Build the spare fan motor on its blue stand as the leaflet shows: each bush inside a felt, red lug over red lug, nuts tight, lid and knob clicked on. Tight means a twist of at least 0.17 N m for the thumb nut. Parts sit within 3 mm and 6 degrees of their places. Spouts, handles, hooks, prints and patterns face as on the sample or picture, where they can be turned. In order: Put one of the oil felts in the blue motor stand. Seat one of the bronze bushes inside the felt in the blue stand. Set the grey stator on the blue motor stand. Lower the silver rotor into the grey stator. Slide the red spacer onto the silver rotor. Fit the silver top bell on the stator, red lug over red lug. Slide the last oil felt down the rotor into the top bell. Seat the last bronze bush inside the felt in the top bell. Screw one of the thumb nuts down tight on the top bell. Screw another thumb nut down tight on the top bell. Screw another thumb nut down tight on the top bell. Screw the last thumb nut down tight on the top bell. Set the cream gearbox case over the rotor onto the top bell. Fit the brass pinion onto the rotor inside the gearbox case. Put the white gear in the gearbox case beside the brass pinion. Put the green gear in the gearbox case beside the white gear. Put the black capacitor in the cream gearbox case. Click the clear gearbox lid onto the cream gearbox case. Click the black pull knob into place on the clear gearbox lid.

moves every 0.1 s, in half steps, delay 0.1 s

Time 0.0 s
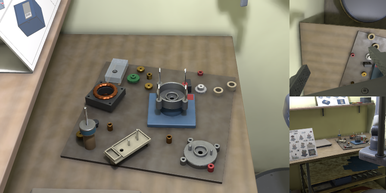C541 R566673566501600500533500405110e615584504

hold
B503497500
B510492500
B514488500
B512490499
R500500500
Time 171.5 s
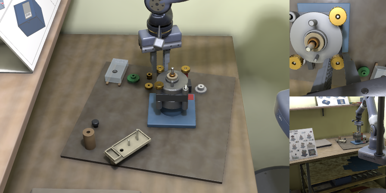C541 R509702512501600501400501494022e577595498

R502498502500604500500
R502498502500602500500
R502498502500588500500
R502498502500568500500
R502498502500550500500
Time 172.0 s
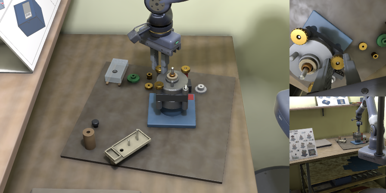C541 R509702512501600500425500566022e577595498

R502498502500536500500
R502498502500524500500
R502498502500516500500
hold
hold
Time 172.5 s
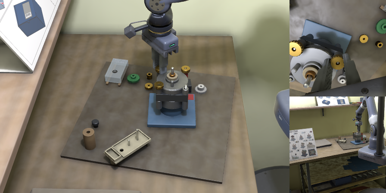C541 R509702512501600500444500583022e577595498

R502498502500502500511
hold
hold
hold
R500496500
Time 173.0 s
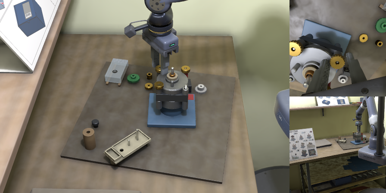C541 R509702513501600500445500584033e577595498

R502484500
R502470500500498500500
R500468502500488500500
R498476504500472500508
R497488508500446500500
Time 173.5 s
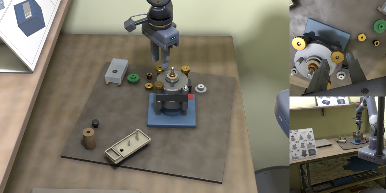C541 R509697513501600500440500580033e579594498

R495496512500422500500
R495502514500408500500
R493502515500400500500
R493502517500396500500
R493502517500394500500
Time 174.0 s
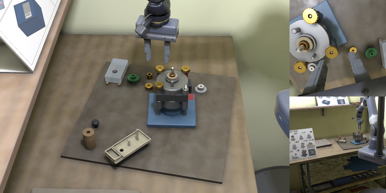C541 R507696516501600500401501513041e578594499

R493502515500394500500
R493502515500396500500
R495502516500394500500
R495502516500396500500
R493500515500396500500
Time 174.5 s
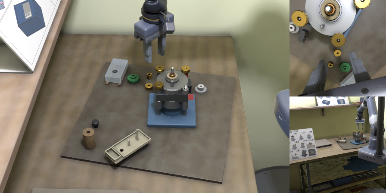C541 R505697521501600501435501424041e576596501

R493500515500396500500
R493502517500394500500
R493504517500396500500
R493506515500396500500
R495508514500394500500
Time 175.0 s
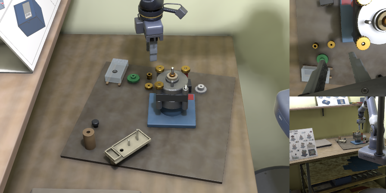C541 R503698525501600500528500404041e574598503

R495510514500396500500
R493512517500398500500
R493512515500402500500
R495514512500412500500
R497526510500436502500
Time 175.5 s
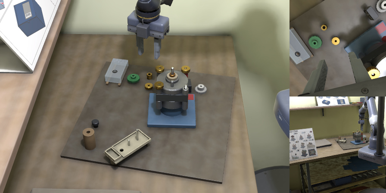C541 R501701529501600500594499466041e571600506

R498540506500460502500
R500556502502480500500
R500568500
R500558500
R502538500
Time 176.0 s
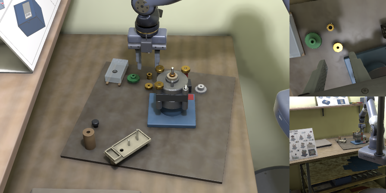C541 R500716530501600501600499492041e565605508

R502516500
R502504500
hold
hold
R502508500
R502518500
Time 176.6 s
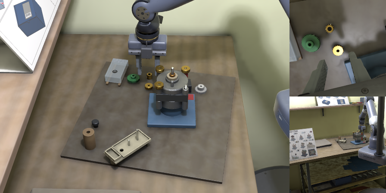C541 R500720530501600501600499492041e563608509

R502532502
R502542502
R502546500
R502542500
R500530500
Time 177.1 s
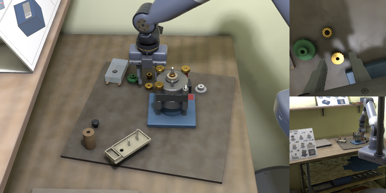C541 R501730530501600501600499492041e559612510

R502520500
R500510500
hold
hold
R502498500498500500460
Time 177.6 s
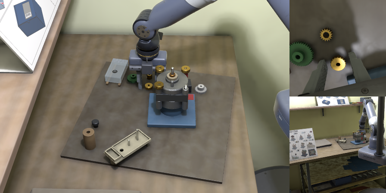C541 R500734530501600501600499492041e557615511

hold
hold
hold
hold
hold
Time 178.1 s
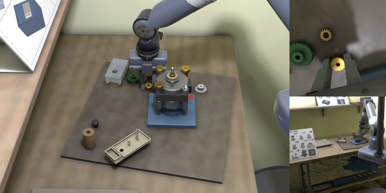C541 R500734530501600500600499492024e557615511

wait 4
R502498498
hold
hold
hold
R502482500
R502462500
R502434500
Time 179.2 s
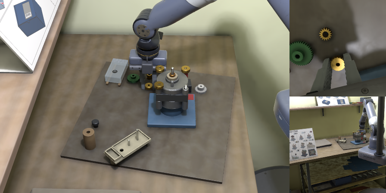C541 R500733530501600500600499492024e557614511

R504412496500498500500
R513402483500486500500
R524402470500474500500
R531404461500464500500
R536408453500456500500
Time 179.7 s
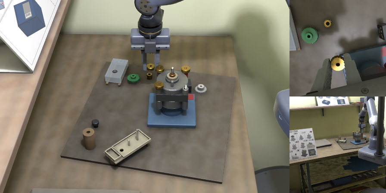C541 R503710527500600500600500502024e569602506

R541420442500448500500
R545440438500444498500
R543454440500446498500
R538468447500452500500
R538484449498452500500
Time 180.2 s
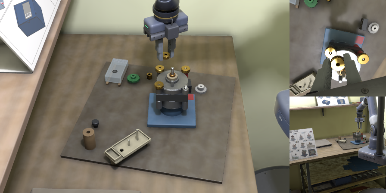C541 R513691512501600501588499548024e586590496

R538496449498452500500
R532506455500458500500
R529512462500464500500
R527526462500466498500
R525536462500466500500
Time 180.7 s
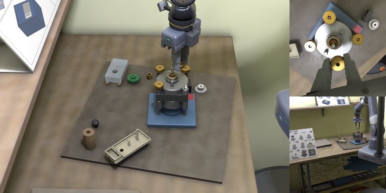C541 R523690499500600501561499579024e594586491

R522534470498472500500
R517520483498482500500
R507510491
R502502498500498500500
hold
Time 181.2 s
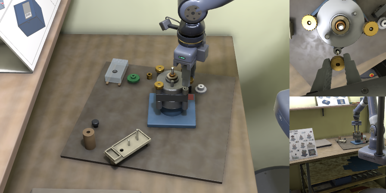C541 R527697492500600500543500590024e594586490

hold
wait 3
R498500502
hold
hold
hold
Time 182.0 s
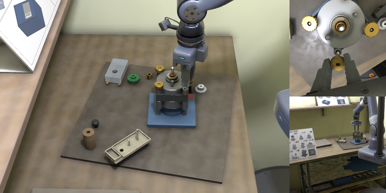C541 R527697492501600500543499590024e594586490

R500500502
R496500504
R493500507
R495502506
R500506502
R502508500
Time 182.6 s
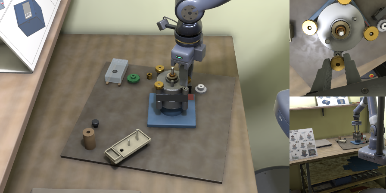C541 R526698493501600500543500590024e593587490

R502508500
R500508500
R500508500
R500508502
R500508502
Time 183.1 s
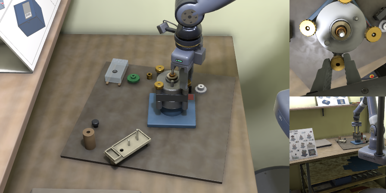C541 R526700493501600500543499590024e591587490

R502508500
R502508500
R502506500
hold
hold
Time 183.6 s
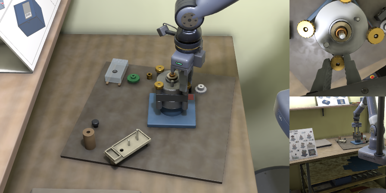C541 R526702493501600500543499590024e590588490

R502500502500546500500
R502500502500592500500
R502500502500610500500
R502500502500610500500
R502500502500608500500
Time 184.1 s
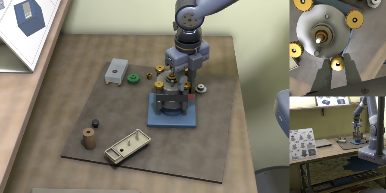C541 R526702493501600500593499536024e590588490

R504500502500610500500
R504500502500612500500
R504500502500610500500
R504500502500612500500
R504500500500612500500
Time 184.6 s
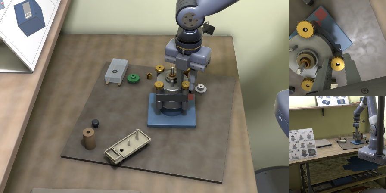C541 R526702493500600500578500438024e590588490

R504500500500610500500
R504500500500610500500
R504502500500610498500
R504502500500610498500
R504502500500612500500
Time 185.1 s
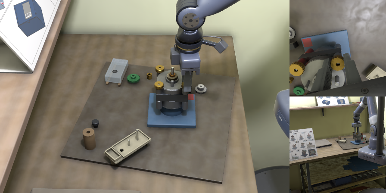C541 R526702493500600501496501400024e590588490

R504502500500610500500
R502502500500612500500
R502502500498610500500
R502502500498612500500
R502502500500612500500
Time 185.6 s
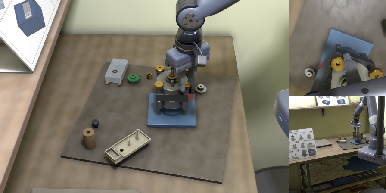C541 R526702493500600501412501453024e590588490

R502502500500610500500
R502502500500610500500
R502502500500610500500
R500502500500610500500
R500502500500610500500
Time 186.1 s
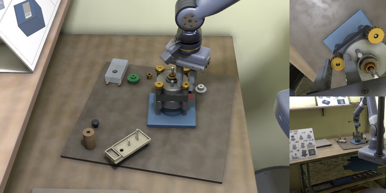C541 R526702493501600501415500553024e590588490

R500502500500604500500
R502502500500578500500
R502502500500546500510
R502502500500522500508
hold
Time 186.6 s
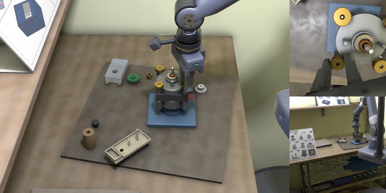C541 R526703493501600501470500595029e590588490

hold
R500498500500492502500
R500498502500454500500
R502498502500412500500
R502498500500394500500
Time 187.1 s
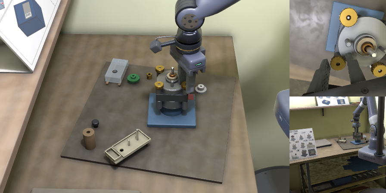C541 R526703493501600501449500586032e590588490

R502498500500390500500
R500498502500390500500
R500498502500390500500
R502498500500392500500
R502498500500390498500
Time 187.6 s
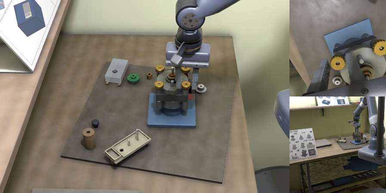C541 R526702493500600501400500501032e590588490

R502500500500390498500
R500500500500390500500
R500500500500392500500
R500498502500388500500
R500500502500388500500
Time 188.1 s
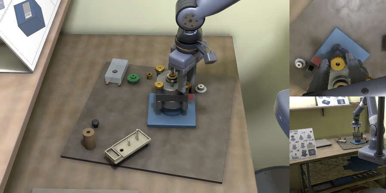C541 R526702493501600501448501414032e590588490

R502500500500390500500
R502500500500390500500
R500498500500390500500
R500498502500390498500
R502500500500390498500
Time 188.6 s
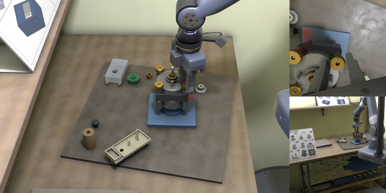C541 R526702493500600501547500412032e590588490

R502500500500390500500
R500500500500390500500
R500498502500390500500
R500500502500388500500
R502500500500390500500
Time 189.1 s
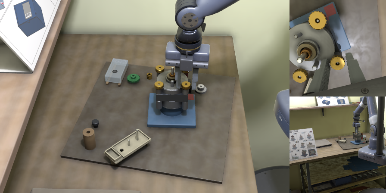C541 R526702493501600501600499496032e590588490

R502500500500396500500
R500498500500422500500
R500498500500454500500
R500500500500480500500
hold
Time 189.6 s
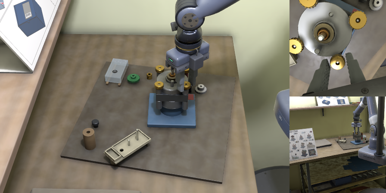C541 R526702493501600501578499562032e590588490

hold
R502498502500500500468
hold
hold
hold
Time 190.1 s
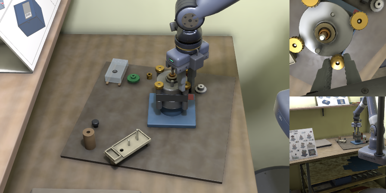C541 R526702493501600501578499563023e590588490

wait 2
R502500502500546500500
R502500502500592500500
R502500502500610500500
R502500502500612500500
R502500502500612500500
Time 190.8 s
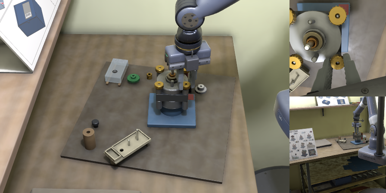C541 R526702493501600501599499514022e590588490

R502500502500612500500
R502500502500612500500
R502500502500612500500
R502500502500610500500
R502500502500612500500
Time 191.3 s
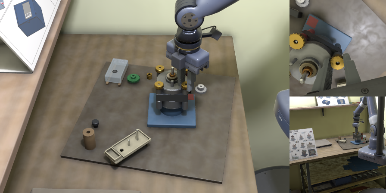C541 R526702493501600500562500421022e590588490

R504500502500614500500
R504500500500612500500
R504500500500610500500
R504500500500610500500
R504500500500612500500
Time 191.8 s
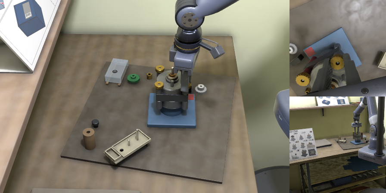C541 R526702493501600500463500407022e590588490

R504500500500612500500
R502500500500612500500
R502500500500612500500
R502500500500612500500
R502500500500610500500
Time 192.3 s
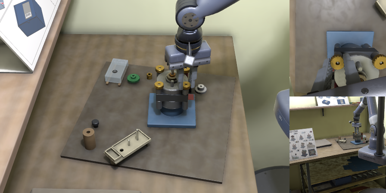C541 R526702493500600501400500496022e590588490

R502500500500610500500
R502500500500610500500
R502502500500610500500
R502502500500606500500
R502502500500578500500
